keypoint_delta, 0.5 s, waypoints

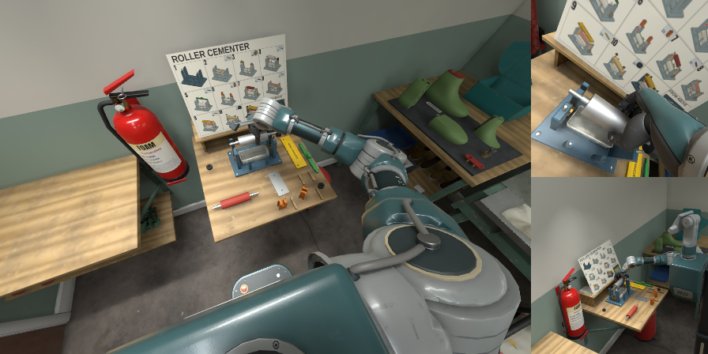R -43 550 517, 1 100 0, -35 0 94, 37, tips 16 20 124, 21 72 125, 4 72 125, -12 73 121, -27 69 109. Base. Head -19 59. Camera 689, 0 86 51, 100 0 0

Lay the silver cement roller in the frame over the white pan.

R500535500495500514505500486t500531490i500483496m500491497r500497500l499499500 B500500500 E503498
